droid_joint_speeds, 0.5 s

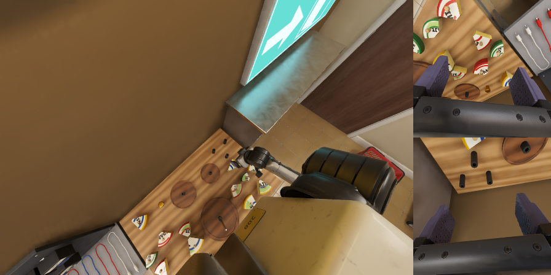R joints -43 19 2 133 11 -69 13, 205 -301 1135, 35 0 -94, 0 100 0, 94. L joints 20 95 -105 129 9 -36 28, 61 450 1154, 0 0 -100, 81 59 0, 94. Torso joints 755. Base. Head -45 68. Camera 201 -40 1879, 27 -27 -93, -71 -71 0

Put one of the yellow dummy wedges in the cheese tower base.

[0.01, 0.00, 0.00, 0.00, 0.00, 0.00, 0.00, 0.00, 0.00, 0.00, 0.00, 0.00, 0.01, 0.00, -0.01, 0.00, 0.000, 0.000, 0.003, -0.032, 0.00, 0.00]
